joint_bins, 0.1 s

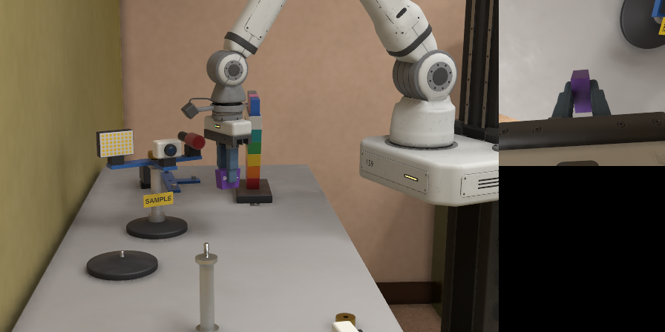R joints 3 32 115 0 33 -13, 538 -26 145, 0 0 -100, 17 -99 0, 21. Torso joints 548. Base. Camera 1187 1431 533, -42 -88 -22, -90 43 0

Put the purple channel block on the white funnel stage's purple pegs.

135 121 133 125 130 148 0 128 128 128 128
